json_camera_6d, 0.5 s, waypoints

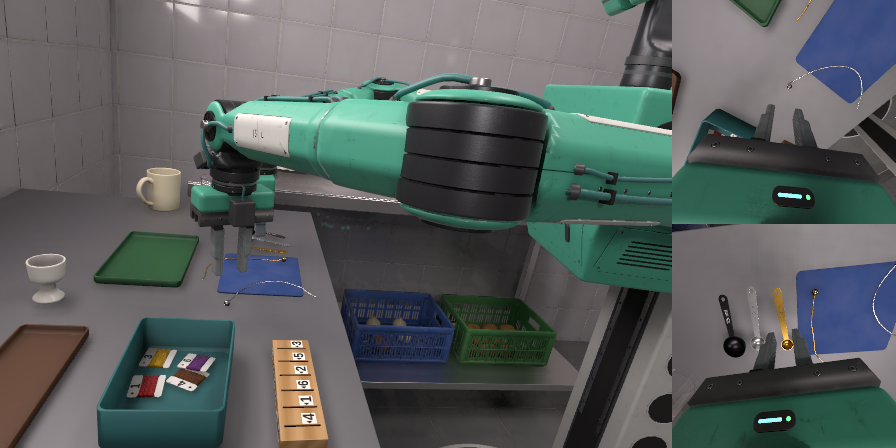R -161 8 936, -8 94 33, 23 34 -91, 24. L -162 62 679, -13 94 31, 83 -7 55, 28. Camera 376, 13 -94 -31
{"right": {"position": [-0.161, 0.008, 0.936], "rotation": [0.969, -0.001, 0.246, 0.232, 0.337, -0.912], "gripper": 0.024}, "left": {"position": [-0.162, 0.062, 0.679], "rotation": [-0.541, -0.330, 0.774, 0.832, -0.071, 0.551], "gripper": 0.028}}

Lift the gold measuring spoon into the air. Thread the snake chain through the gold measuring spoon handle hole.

{"right": {"position": [-0.161, 0.008, 0.935], "rotation": [0.967, 0.003, 0.256, 0.240, 0.338, -0.910], "gripper": 0.024}, "left": {"position": [-0.172, 0.081, 0.709], "rotation": [-0.400, -0.337, 0.852, 0.907, -0.015, 0.421], "gripper": 0.028}}
